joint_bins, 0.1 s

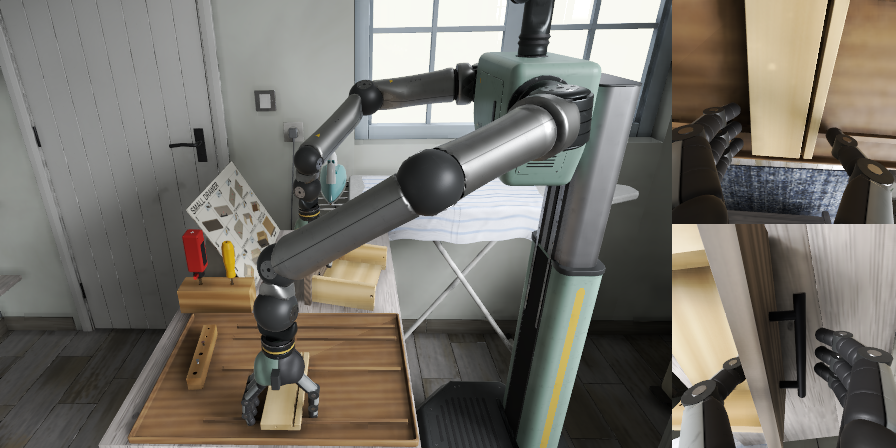R joints 86 5 -117 66 -66 8 166, 573 -51 64, -4 -4 -100, 98 -21 -3, 72, tips 0 -45 145, 23 44 146, 0 44 147, -23 44 146. L joints 84 44 -124 58 -53 14 111, 593 465 31, 2 1 -100, -100 -1 -2, 99, tips 0 59 145, 23 -57 146, 0 -57 147, -23 -57 146. Torso joints 822. Base. Camera 453 1106 725, 4 -91 -42, -100 -4 -2

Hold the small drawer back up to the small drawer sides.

128 128 128 128 128 128 128 145 128 128 128 128 128 128 128 128 128 128 128 128 128 128 128 128 128 128 128 184 128 125 128 128 131 128 128 130 128 128 131 128 128 128 128 128
